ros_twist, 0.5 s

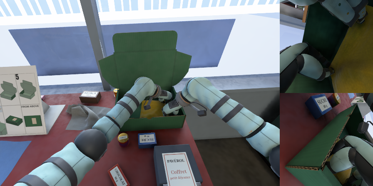R 615 -55 823, 22 -7 -97, -17 98 -11, 0, tips 12 33 103, 14 45 104, 5 38 53. L 721 -39 823, 43 -2 -90, -17 98 -11, 0, tips 13 -33 103, 14 -46 105, 5 -38 53. Base. Head 8 24. Camera 219 12 1275, 78 13 -62, 13 -99 -4

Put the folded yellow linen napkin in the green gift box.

right_twist: {linear: {x: 0.000, y: 0.003, z: 0.000}, angular: {x: 0.00, y: 0.00, z: 0.00}}
right_gripper: {position: 0.000}
right_thumb: {thumb_x: 0.000, thumb_y: 0.000, thumb_z: 0.000}
right_index: {index_x: 0.000, index_y: 0.002, index_z: 0.002}
right_middle: {middle_x: 0.000, middle_y: 0.000, middle_z: 0.000}
left_twist: {linear: {x: 0.000, y: 0.000, z: 0.000}, angular: {x: 0.00, y: 0.00, z: 0.00}}
left_gripper: {position: 0.000}
left_thumb: {thumb_x: 0.000, thumb_y: 0.000, thumb_z: 0.000}
left_index: {index_x: 0.000, index_y: 0.000, index_z: 0.000}
left_middle: {middle_x: 0.000, middle_y: 0.000, middle_z: 0.000}
cmd_vel: {linear: {x: 0.000, y: 0.000}, angular: {z: 0.000}}
head: {pan: 0.00, tilt: 0.00}
